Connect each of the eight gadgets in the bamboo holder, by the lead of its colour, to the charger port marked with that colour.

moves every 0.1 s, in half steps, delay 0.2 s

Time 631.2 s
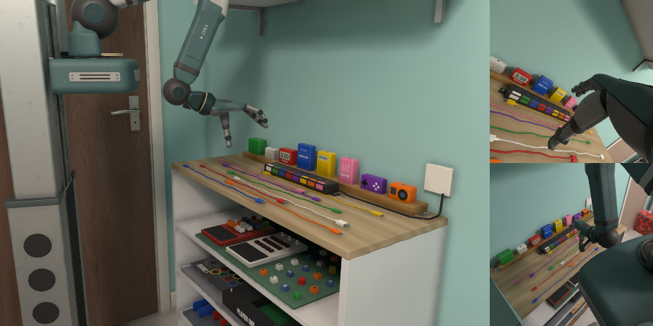C515 R506555553546588514586452518096t515488623i521606624m504606625e486439544

hold
E505500
E519501
E539502
E563503
E587504
E609505
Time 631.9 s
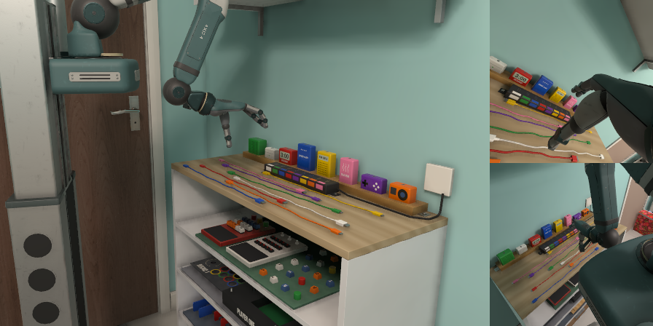C515 R506555553546588514586452518096t515488623i521606624m504606625e486439544

E629506
E647507
E662508
E673508
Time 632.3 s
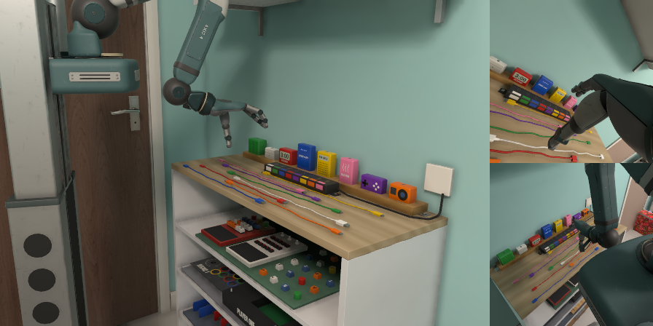C515 R506555553546588514586452518096t515488623i521606624m504606625e486439544

E680508
E683508
E683508
E679508
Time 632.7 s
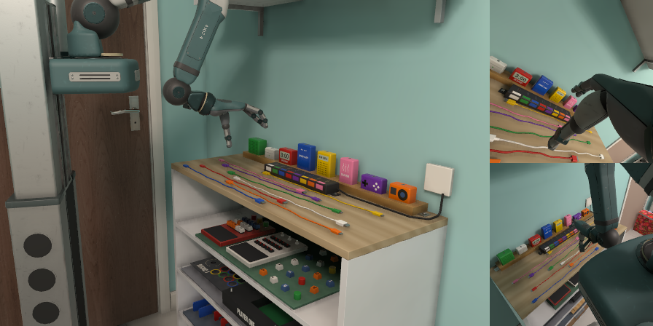C515 R506555553546588514586452518096t515488623i521606624m504606625e486439544

E671508
E659508
E644507
E626506
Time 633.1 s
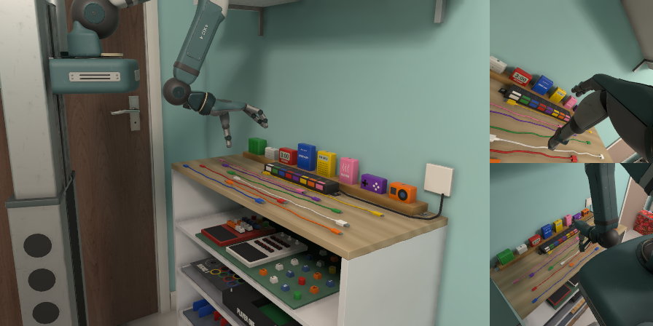C515 R506555553546588514586452518096t515488623i521606624m504606625e486439544

E605505
E582504
E557503
hold
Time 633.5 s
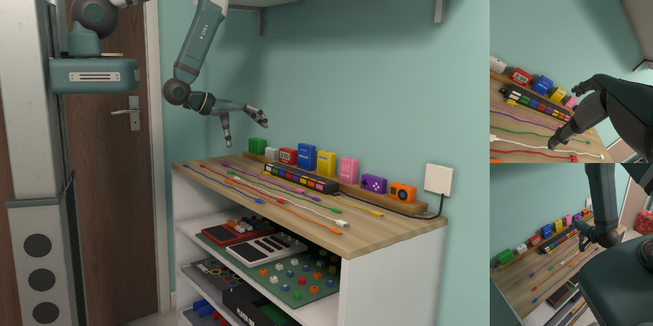C515 R506555553546588514586452518096t515488623i521606624m504606625e486439544

hold
hold
hold
hold
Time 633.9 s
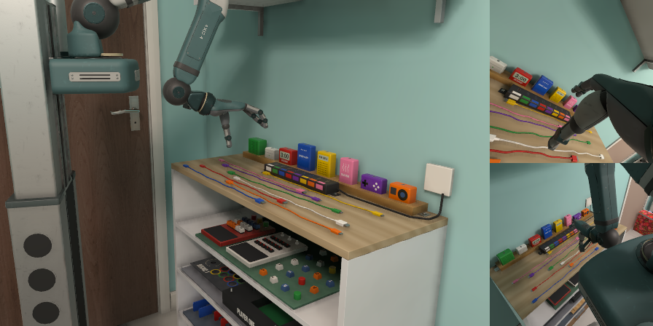C515 R506555553546588514586452518096t515488623i521606624m504606625e486439544

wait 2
B498500500
B489500500
B475500500
B460500500
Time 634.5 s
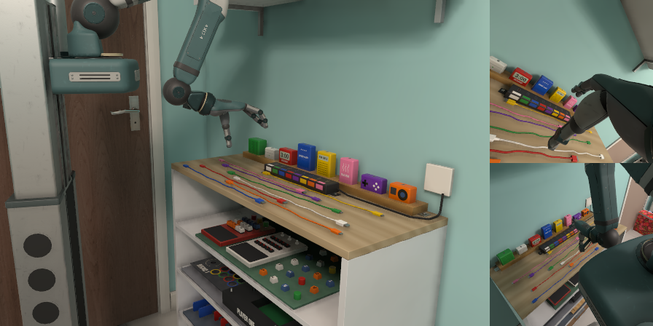C515 R505555553546588514586452518096t515488623i521606624m504606625e484439544

B452500500
B451500500
B459500500
B472500500
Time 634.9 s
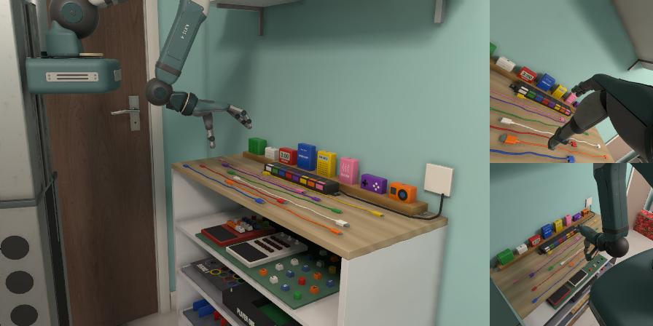C515 R488555549546588514586452518096t515488623i521606624m504606625e466439540

B488500499
B499500495
B502500486
B501500476
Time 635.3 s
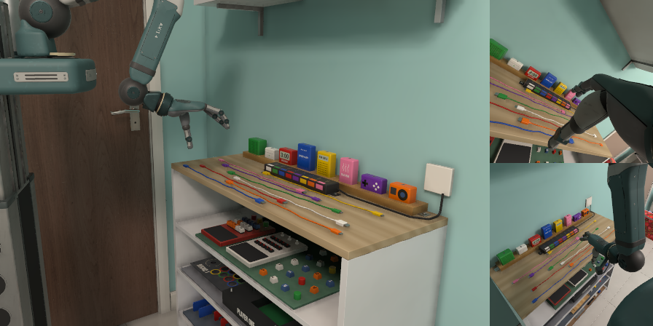C515 R478555547546588514586452518096t515488623i521606624m504606625e459439538

B500500466
R499498498 B499500458
R502500499 B499500450
B500500442
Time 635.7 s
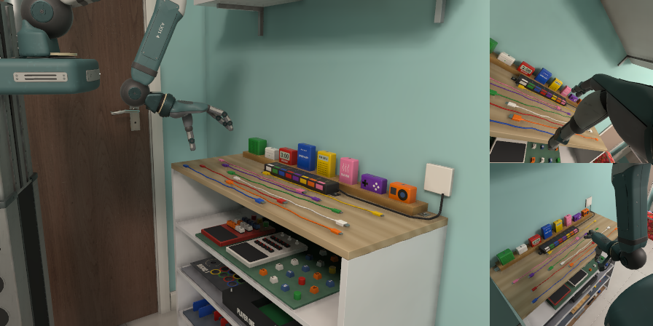C515 R481555538547588510587452511096t515488623i521606624m504606625e461439529

R499500498 B501500436
B500500430
R501500499 B500500426
B500500422
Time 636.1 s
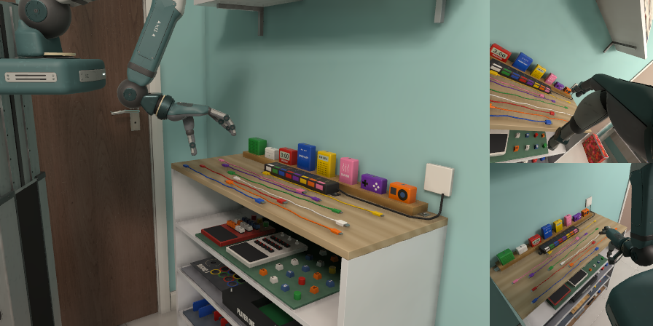C515 R483555518548588502588452496096t515488623i521606624m504606625e462439512

B500500420
B500500418
R498500499 B500500418
B500500419
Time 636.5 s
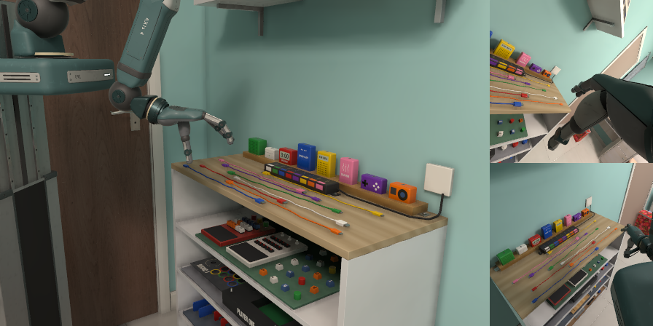C515 R481555492547588490584452475096t515488623i521606624m504606625e458439490

R498500499500500500500 B500500421
B500500424
B500500427
R500500500 B500500433
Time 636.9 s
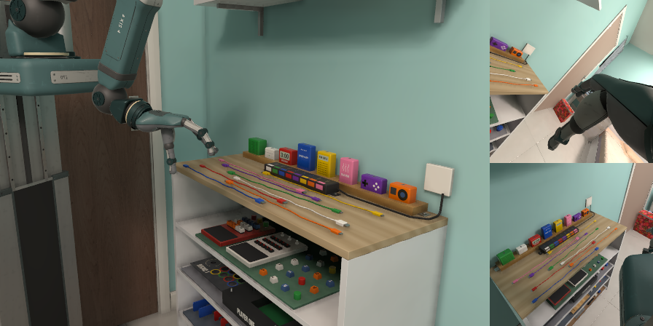C515 R471555466543588479576452456096t515488623i521606624m504606625e449439470

B500500440
B500500447
B500500454
R500500500 B500500462
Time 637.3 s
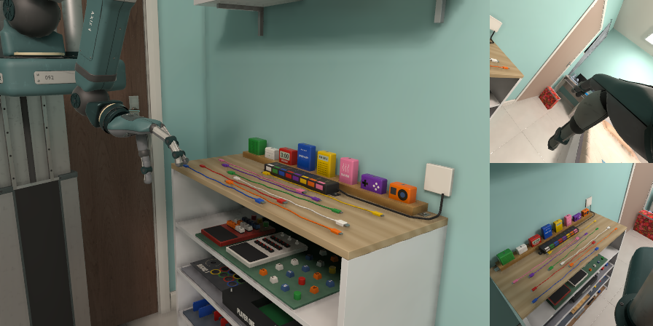C515 R460555447538588471566452442096t515488623i521606624m504606625e439439456

B500500471
B500500481
B500500490
R502500502 B504500497
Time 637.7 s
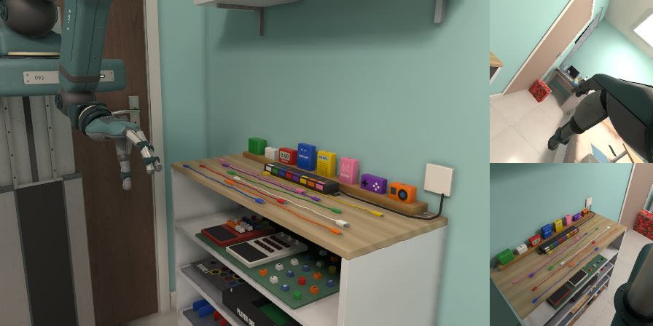C515 R452555438535588468559452435096t515488623i521606624m504606625e434439450

B515500500
B530500501
B543500501
B552500500
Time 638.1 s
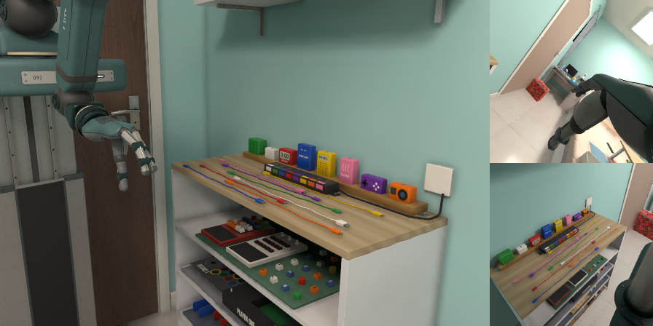C515 R454555435535588467559452435096t515488623i521606624m504606625e438439445

B558500500
B560500500
B557500500
B549500500
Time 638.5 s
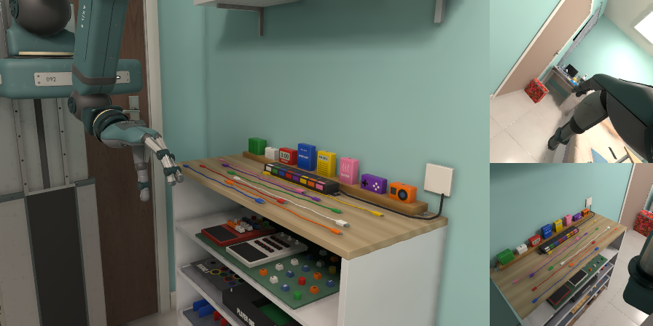C515 R469555418535588467559452435096t515488623i521606624m504606625e454439427

B538500500
B525500500
B511500500
B502500504
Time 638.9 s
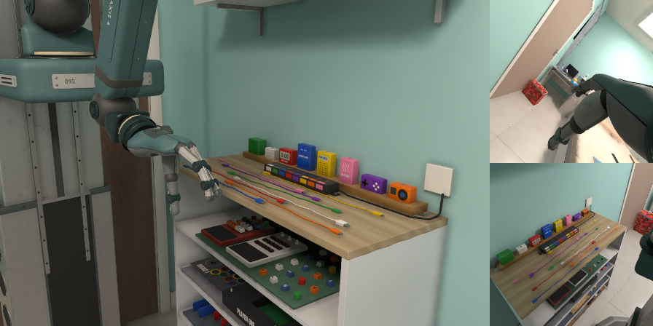C515 R483556403535588467559452435096t515488623i521606624m504606625e465439415

B499500512
B499500522
R502500500500500500500 B500500531
B500500539
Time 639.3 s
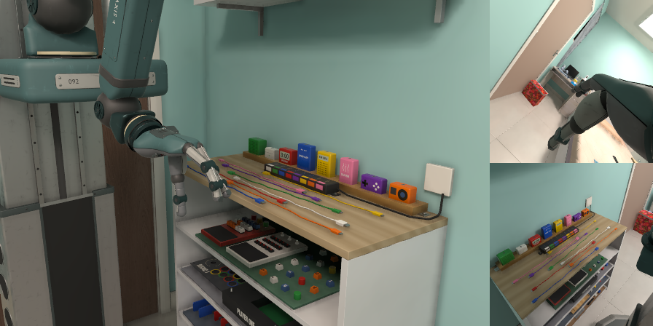C515 R485555404536588468560452436096t515488623i521606624m504606625e468439417

B500500547
B500500555
B500500561
R502500500 B500500567
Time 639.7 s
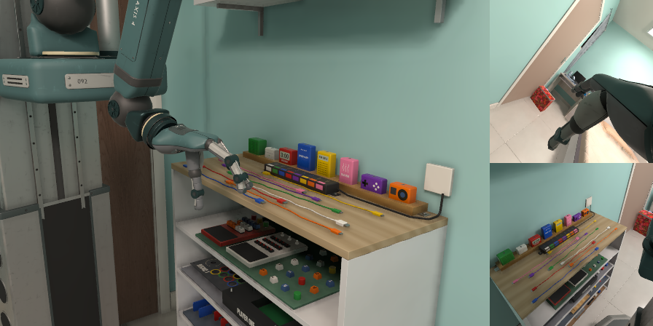C515 R494555415540588473568452444096t515488623i521606624m504606625e476439426

B500500571
B500500575
B500500579
B500500582
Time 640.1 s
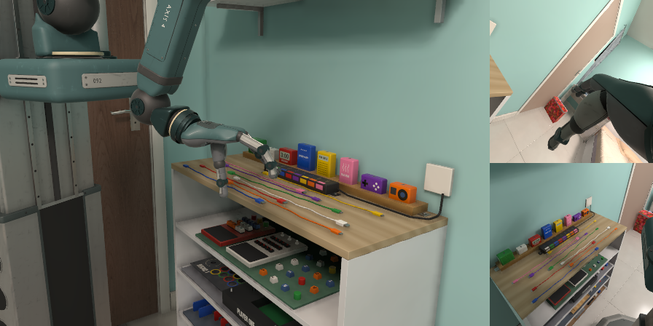C515 R506555435544588482578452459096t515488623i521606624m504606625e486439443

R499500502 B500500583
B500500583
B500500582
R500500500500500500500 B500500580
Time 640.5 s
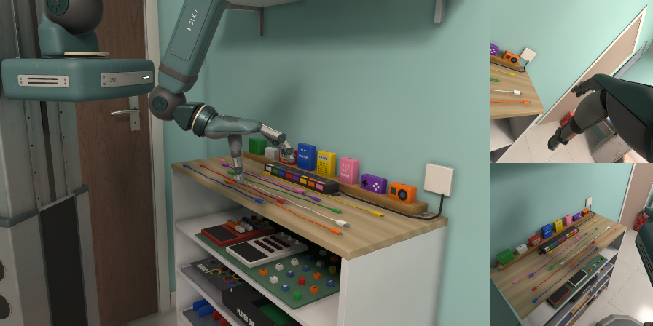C515 R514555462548588493585452479096t515488623i521606624m504606625e492439465

B500500578
B500500574
B500500570
B500500565
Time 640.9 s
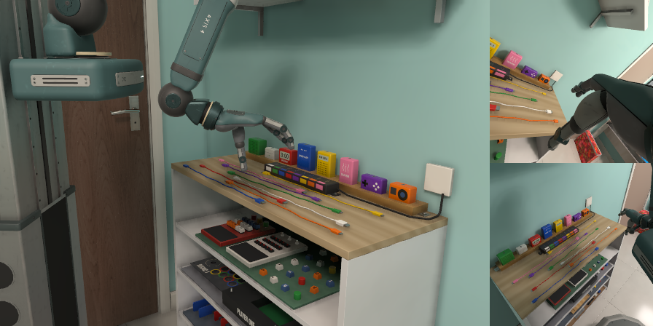C515 R515555489548588504588452500096t515488623i521606624m504606625e494439486

B500500558
B500500551
R502500499 B500500543
B500500536
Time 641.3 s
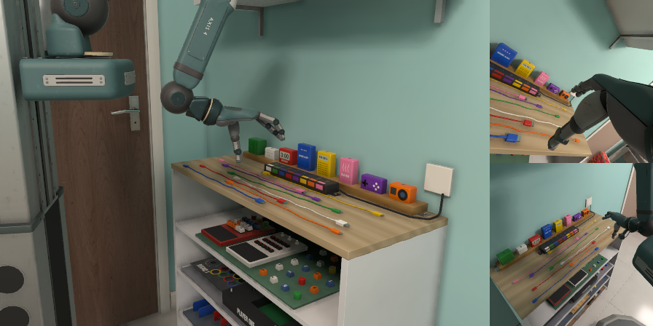C515 R512555510546588513586452517096t515488623i521606624m504606625e491439502

B500500527
R499500498 B500500518
B500500509
R501500497
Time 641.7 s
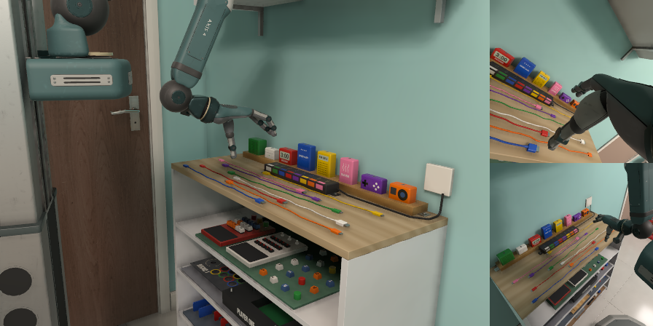C515 R508555520545588518584452525096t515488623i521606624m504606625e489439510

R502500499500500500500
hold
hold
hold
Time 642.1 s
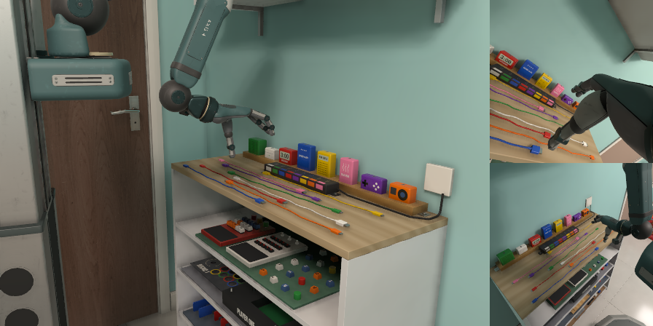C515 R508555521545588518584452526096t515488623i521606624m504606625e489439510

E495499
E480498
E458497
E432495
E407494
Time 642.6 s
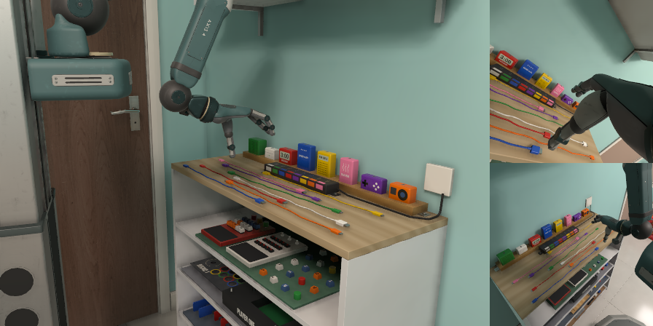C515 R508555521545588518584452526096t515488623i521606624m504606625e489439510

E383492
E363490
E346489
E333488
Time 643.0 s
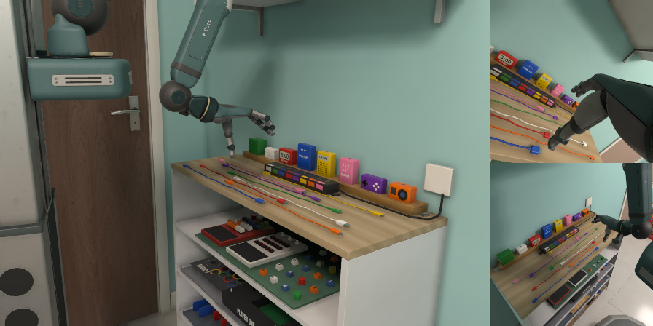C515 R508555521545588518584452526096t515488623i521606624m504606625e489439510

E324488
E320487
E320487
E326488
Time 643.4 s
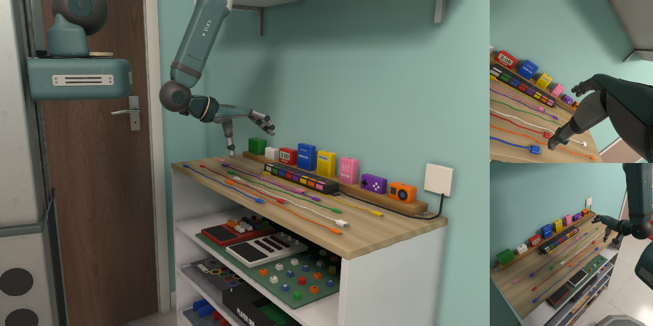C515 R508555521545588518584452526096t515488623i521606624m504606625e489439510

E336488
E350489
E368491
E390492
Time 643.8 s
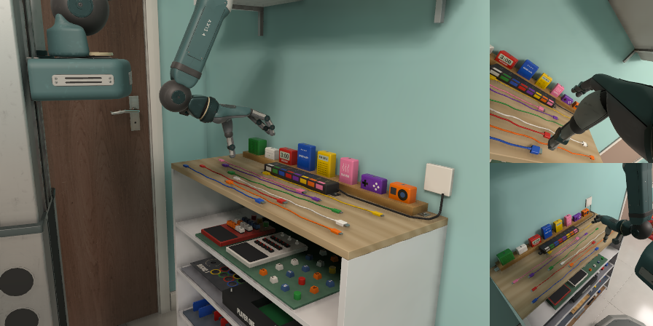C515 R508555521545588518584452526096t515488623i521606624m504606625e489439510

E415494
E442496
E467498
hold
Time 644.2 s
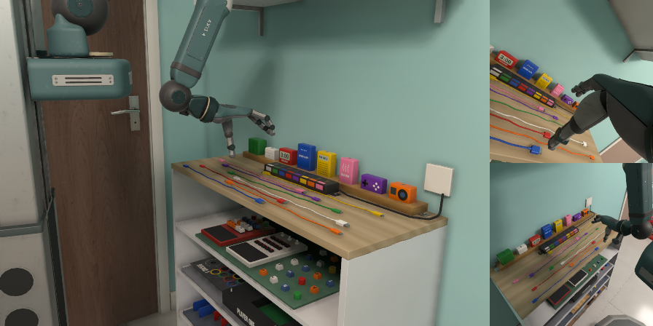C515 R508555521545588518584452526096t515488623i521606624m504606625e489439510

hold
hold
hold
hold
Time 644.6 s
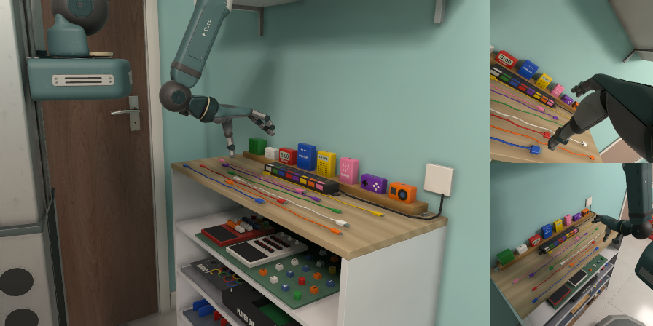C515 R508555521545588518584452526096t515488623i521606624m504606625e489439510

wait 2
Ri499500500m500490500
Ri497500500m500466493
Ri495500500m501445471
Ri495500500m502450457
Rm502471460
hold
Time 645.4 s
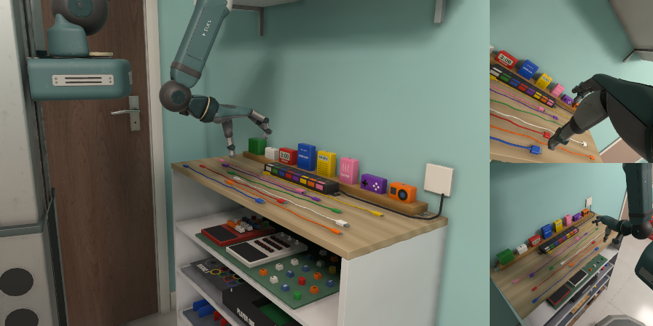C515 R508555521545588518584452526080t515488623i518605624m504561610e489439510

hold
Rm500499494
Rm500500496
R506502511499496504500
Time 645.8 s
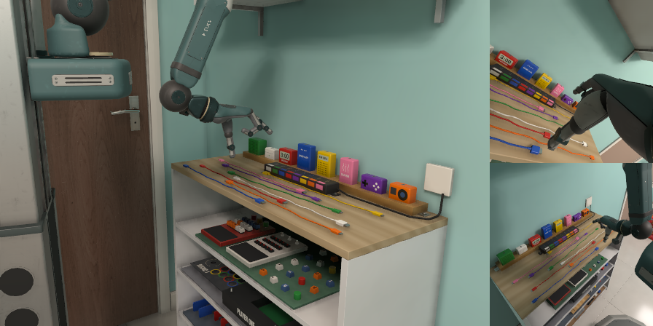C515 R508555521545588518584452526072t515488623i515605624m506544578e489439510

R521508551493488513500
R534514586488478520500
R539514603485476524500
R538514605485478526500
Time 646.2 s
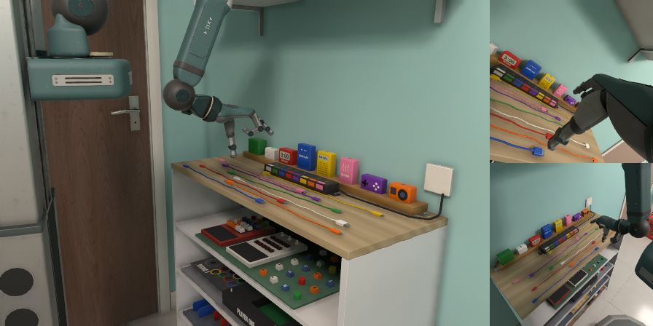C515 R511557528538591518585458532072t515488623i515605624m506544574e484433514

R540514606483478525500
R534512594486482522500
R517506556491490513500
hold
